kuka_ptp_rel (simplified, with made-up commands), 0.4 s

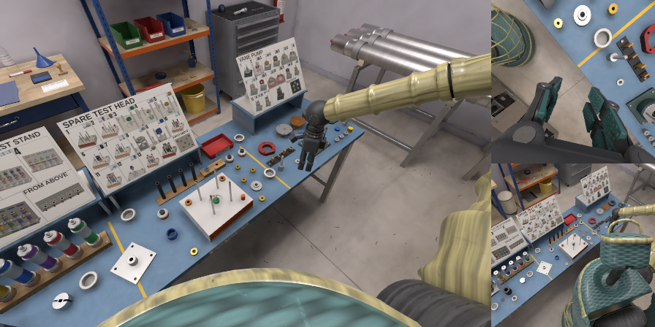R joints 123 57 28 109 -82 -54 -17, 653 -429 208, -1 0 -100, 84 -54 -1, 50. Torso joints 838. Head -16 48. Camera 126 -23 885, 64 -19 -74, -28 -96 0

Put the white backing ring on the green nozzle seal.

PTP_REL {A1 -9.53, A2 -4.69, A3 3.74, A4 -13.82, A5 6.16, A6 2.98, A7 -9.35}
